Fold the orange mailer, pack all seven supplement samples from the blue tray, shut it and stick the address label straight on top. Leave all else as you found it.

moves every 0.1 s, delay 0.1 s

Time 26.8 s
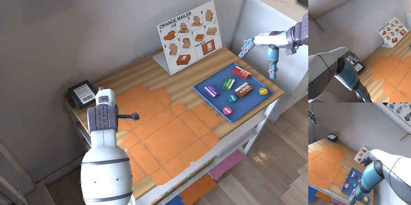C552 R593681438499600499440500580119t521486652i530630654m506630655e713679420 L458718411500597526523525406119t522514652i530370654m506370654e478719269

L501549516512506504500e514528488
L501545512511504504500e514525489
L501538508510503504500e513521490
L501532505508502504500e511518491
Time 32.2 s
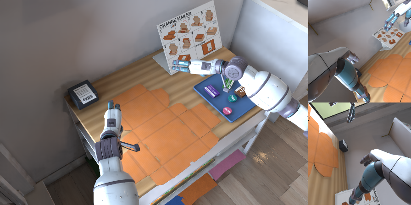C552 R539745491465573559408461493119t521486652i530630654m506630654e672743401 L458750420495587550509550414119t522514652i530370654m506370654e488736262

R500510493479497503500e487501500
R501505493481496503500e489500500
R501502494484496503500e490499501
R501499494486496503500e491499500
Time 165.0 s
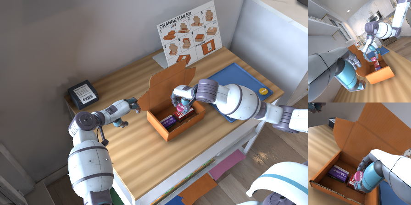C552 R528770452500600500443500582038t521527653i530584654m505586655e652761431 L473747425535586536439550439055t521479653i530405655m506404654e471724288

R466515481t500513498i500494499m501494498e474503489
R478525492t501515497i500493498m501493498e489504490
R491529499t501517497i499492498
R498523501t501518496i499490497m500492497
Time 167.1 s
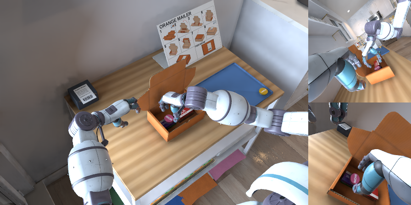C552 R519771447500600500439499579064t521516654i530599655m506600655e643761428 L473747425536586536439551439055t521479653i530405655m506404654e471723288

R560497540499488500500e570485521
R559497539500487500500
R559497536500487500500m500499500
R563500526499488499500
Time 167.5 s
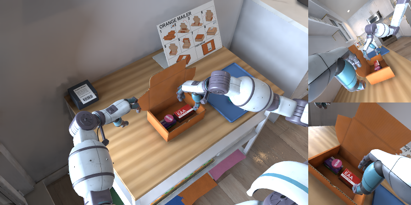C552 R547769464500600501424499565065t522515653i530600655m506601655e679753438 L473747426535586536439550439055t521479653i530405655m506404654e471723288

R567501515499488500500
R569503510499487500500
R569503511500487500500
R567505517500488500500
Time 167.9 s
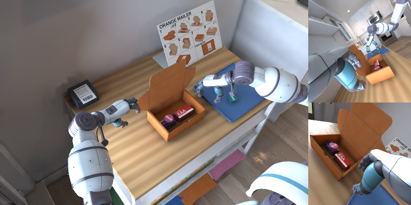C552 R570770470500600500415499552065t522515653i530600655m506600655e703745438 L473747426535586536439550439055t521479653i530405655m506404654e471724288

R566507522499488499500
R565508525499487499500
R564508526499487500500
R564508527499488500500
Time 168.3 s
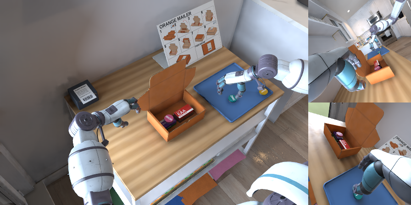C552 R601773479500600501406500534065t522515653i530600655m506600655e737718435 L473747425535586536439550439055t521479653i530405655m506404654e471723288

R565508527499488500500
R565508526499488499500
R564508526500488499500
R563508526500488499500
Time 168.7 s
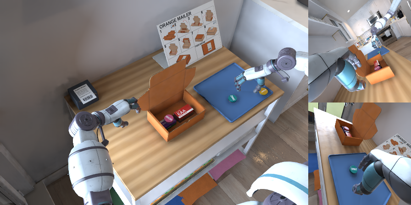C552 R624775488500600500402500519065t522515653i530600655m506600655e748698434 L473747425535586536439550439055t521479653i530405655m506404654e471723288

R560509525499489499500
R545515519499492499500
R527522511500495499500
R511518503
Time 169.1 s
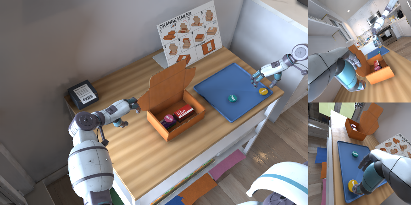C552 R648779497500600500400500503065t522515653i530600655m506600655e753680434 L473747425535586536439550439055t521479653i530405655m506404654e471723288

R503507501
R500500501500500500500
hold
hold
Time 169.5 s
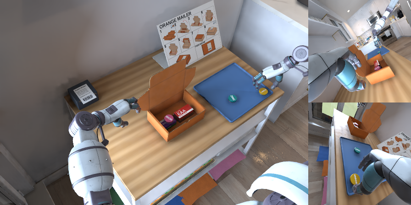C552 R650784498500600500400500501065t522515653i530600655m506600655e753685433 L473747425535586536439550439055t521479653i530405655m506404654e471723288

R501508500500495499500t500501500i500499500m500498500
R501516500500491499500t500505500i500495500m500494500
R499520499500493500500
R499517501t500505500i500495500m500494500
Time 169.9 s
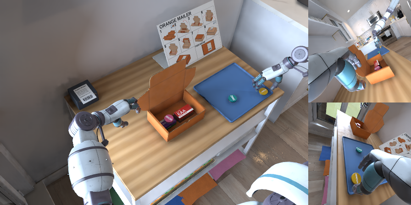C552 R651788498500600500400500494059t522518654i530597655m506596655e752695432 L473747425535586536439550439055t521479653i530405655m506404654e471724288

R500512500t500504500i500495500m500494500
R500507499t499504500i500495500m500494500
R500503500t499504500i500495500m500494500
Rt500505500i500495500m500494500
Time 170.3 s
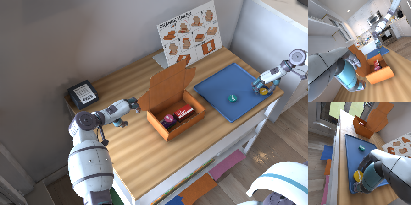C552 R650792498500600500400500493048t522521654i530591655m506589655e751698431 L473747425535586536439550439055t521479653i530405655m506404654e471723288

Rt500506499i500495500m500494499
Ri500495500m500494499
Rt500507500i500495500m500494500
Rt500501500i500499500m499500500
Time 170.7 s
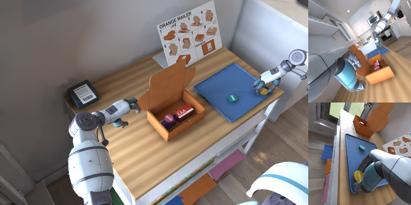C552 R650792498500600500400500493041t522524653i530586655m506583655e751698431 L473747425535586536439550439055t521479653i530405655m506404654e471723288

Rt500509499i500496499m500499499
Rt501516497i500492498m500496498
Rt501521496i500489497m500494498
Ri500488497
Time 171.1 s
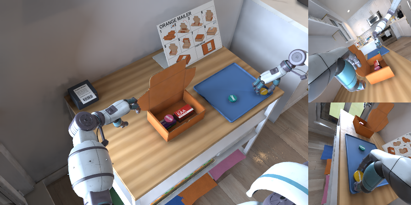C552 R650792498500600500400500493039t522525653i530585655m506583655e751698431 L473747425535586536439550439055t521479653i530405655m506404654e471723288

Rt501520496i500487497m500492498
hold
R500499500
R500488500500502500500
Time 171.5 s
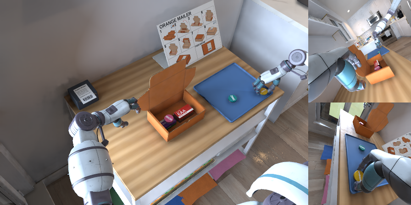C552 R650792498500600500400500493037t522525653i530585654m505581655e751698431 L473747425535586536439550439055t521479653i530405655m506404654e471723288

R498474499500504500500
R489467495500508500500
R476470489499511501500
R463479485499513501500
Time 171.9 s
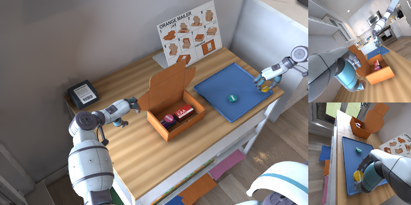C552 R649784498500600500400500499037t521525653i530585655m505581655e753688433 L473747426535586536439550439055t521479653i530405655m506404654e471723288

R454488482500513500500
R449493480500513500500
R448493479500513501500
R449492479500513501500
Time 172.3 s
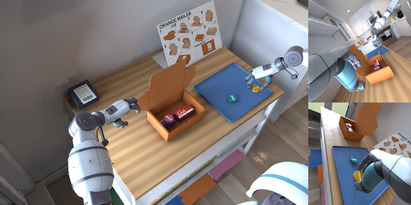C552 R631778491501600499402501518037t521525653i530585655m505581655e750692434 L473747425535586536439550439055t521479653i530405655m506404654e471723288

R449492479500513501500
R448492480501513501500
R448493480501513501500
R448493480500513501500
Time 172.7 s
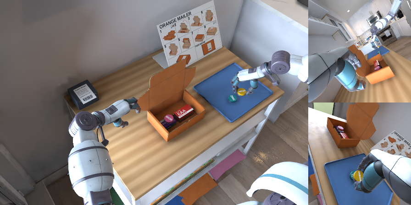C552 R610774482500600499407500536037t521525653i530585655m505581655e741712435 L473747425535586536439550439055t521479653i530405655m506404654e471723288

R449493479500513500500
R449493479500513500500
R449493480501513500500
R447495484501513500500
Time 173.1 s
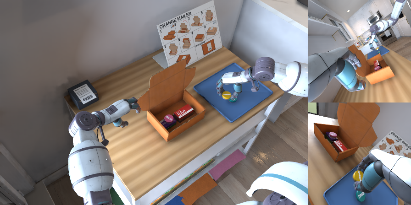C552 R585771473499600499416500555037t521525653i530585655m505581655e716738437 L473747425535586536439550439055t521479653i530405655m506404654e471723288

R446497489500513500500
R445499492500513500500
R445500493500513499500
R446502490500512499500
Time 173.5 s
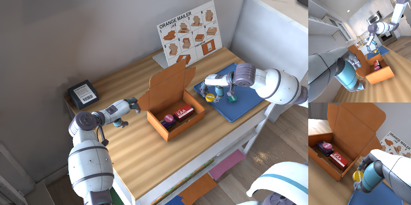C552 R566769470499600499427500568037t521525653i530585655m505581655e695749437 L473747425535586536439550439055t521479653i530405655m506404654e471723288

R449506487500512500500
R460517490501509500500
R473527496501506499500
R488530500
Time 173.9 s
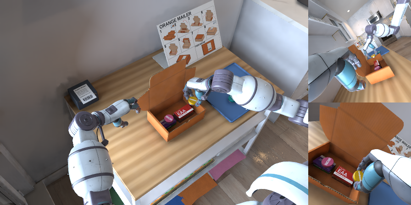C552 R544773466500600500440500580037t521525653i530585655m505581655e667759434 L473747425535586536439550439055t521479653i530405655m506404654e471723288

R497527500e504505494
R501516500
R501506500
hold
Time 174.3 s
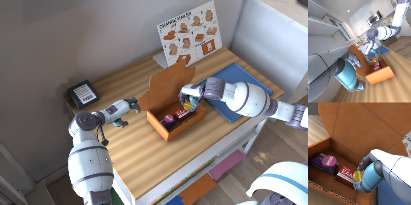C552 R542781466500600500441500581037t521525653i530585655m505581655e668760432 L473747426535586536439550439055t521479653i530405655m506404654e471724288

hold
hold
hold
R501503500t501510499i499494499m501496499
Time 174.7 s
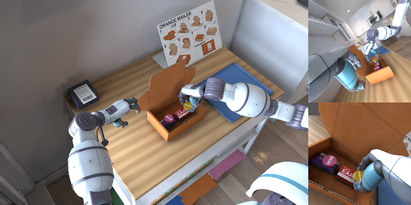C552 R542782466500600500441500581037t521525653i530585655m505581655e668760432 L473747425535586536439550439055t521479653i530405655m506404654e471723288

R501504500t501500500i500499500m500499500
R500503500t500499500i500501500m500501500
hold
Rt499500500i500501500m500501500
R500499500i500501500m500502500
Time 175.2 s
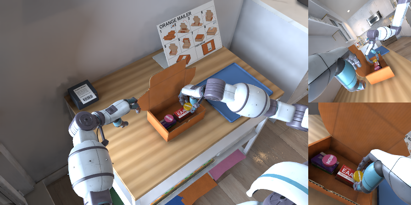C552 R542783466500600500441500581041t522523653i530586655m505583655e668760432 L473747425535586536439550439055t521479653i530405655m506404654e471723288

R500497500t500496500i500505500m500506500
R500492499t500492499i500509499m500512499
R502478497t500491500i500511500m500514500
R507464497t500491500i499511500m501514500
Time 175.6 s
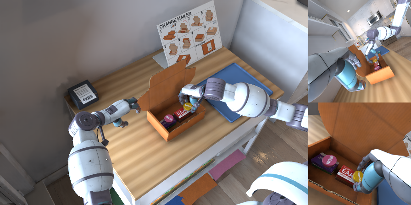C552 R542781465500600500441500581050t521520653i531591655m505589655e668760432 L473747425535586536439550439055t521479653i530405655m506404654e471723288

R525467506t500495500i499508500
R545481516t500498500e541488510
R558495522t500501500e558486506
R560500523e562484501
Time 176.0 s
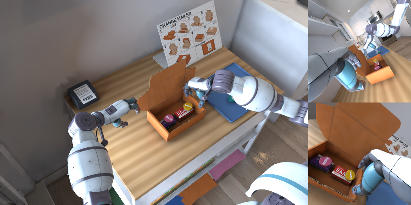C552 R551770467500600500441500581071t521512653i530602654m506603655e675756436 L473747425536586536439550439055t521479653i530405655m506404654e471724288

R559504521e563482497
R558507520
R558511519
R558513519500500500500
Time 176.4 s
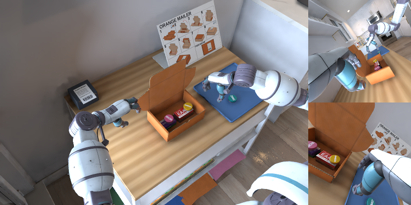C552 R576771476500600500441500581070t521513653i530603654m506603655e701749435 L473747425535586536439550439055t521479653i530405655m506404654e471724288

R558516518
R555517518
R538521513
R519524507
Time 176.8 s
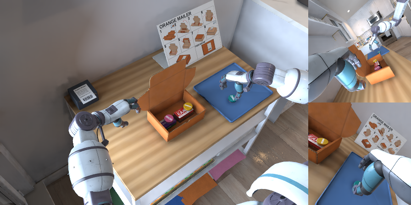C552 R602778485500600500441500581070t521513653i530603654m506603655e729736428 L473747425535586536439550439055t521479653i530405655m506404654e471723288

R505518501
R501507500
hold
hold
